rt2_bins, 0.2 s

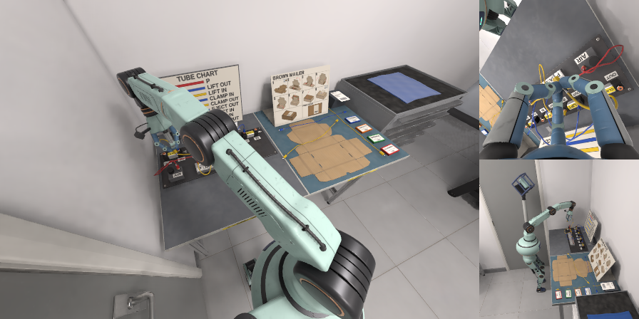R 533 292 218, -31 -11 -94, 88 33 -33, 0, tips 0 -3 139, 10 3 143, -10 3 143. Base. Head -20 53. Camera 38 185 709, 56 -21 -80, -34 -94 0

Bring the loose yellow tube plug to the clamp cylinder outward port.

0 143 136 128 139 104 167 206 128 128 128 128 128 128 128 128 128 128 128 128 128 128
